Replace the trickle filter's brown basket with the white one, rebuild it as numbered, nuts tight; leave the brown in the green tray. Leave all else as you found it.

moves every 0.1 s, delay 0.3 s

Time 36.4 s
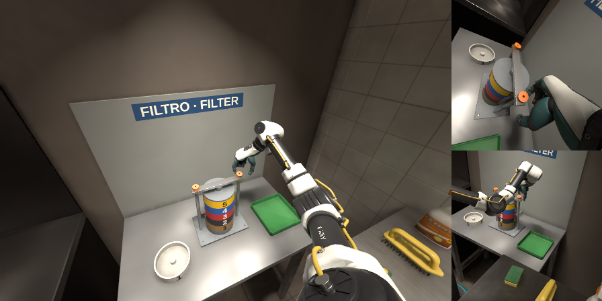C531 R518621401500600500401500511030t515517624i515579625m506543574r490540566l479539560e562594327

Ri500497500
hold
Ri500496500
hold
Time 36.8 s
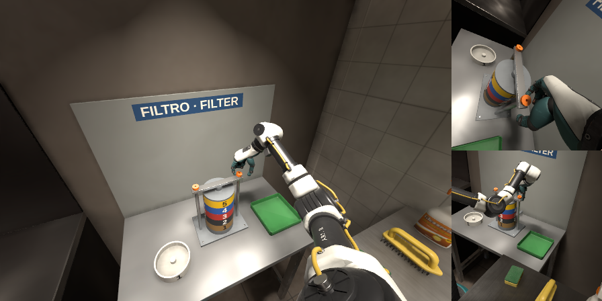C531 R517621401500600500401500511030t515517624i515580625m506543574r490540566l479539560e561594327

Ri500496500
Ri500495500
hold
hold
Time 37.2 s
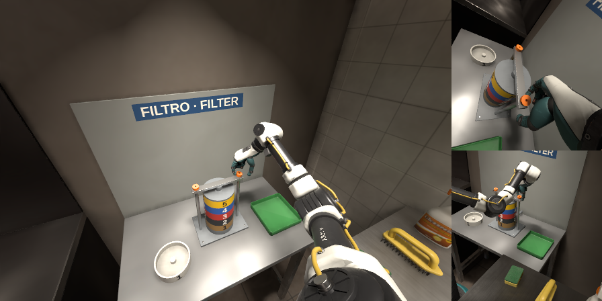C531 R517621401500600500401500511030t515517624i515579625m506543574r490540566l479539560e562594327

Ri501495500
R502499495
R507501487i501494500
R514501483
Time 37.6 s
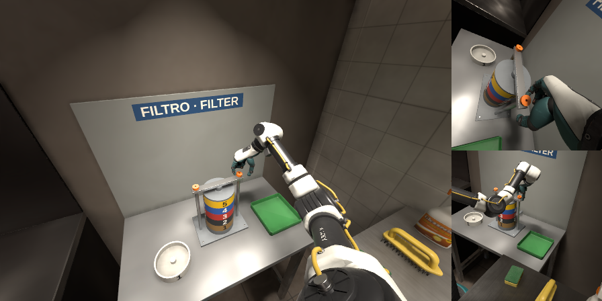C531 R517621401500600500401500511029t515517624i515579626m506543574r490540566l479539560e562594327

R522500489
R523498502i499492499
R514499515i499499499
R501499520i499503500
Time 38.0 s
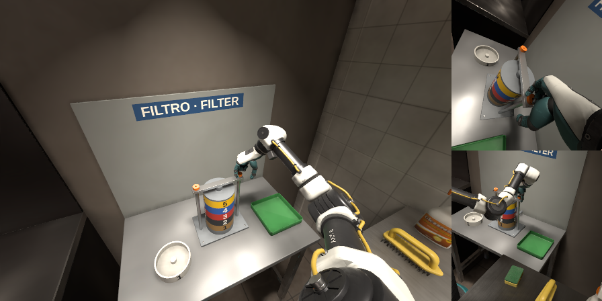C531 R523622396500600500401500511027t515517624i516575626m506543574r490540566l479539560e572591323

R486499516i500505500
R478498508
R477498494
R483498481i500505501
